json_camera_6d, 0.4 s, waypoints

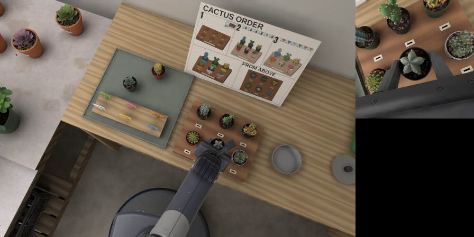R 142 98 961, 30 -23 92, 84 52 -14, 55. Base. Camera 1048, 0 -27 -96
{"arm": {"position": [0.142, 0.098, 0.961], "rotation": [0.444, -0.823, -0.354, 0.844, 0.517, -0.143], "gripper": 0.055}, "base": [0.000, 0.000, 0.000]}

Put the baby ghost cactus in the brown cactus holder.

{"arm": {"position": [0.141, 0.106, 0.989], "rotation": [0.444, -0.823, -0.354, 0.844, 0.517, -0.143], "gripper": 0.049}, "base": [0.000, 0.000, 0.000]}
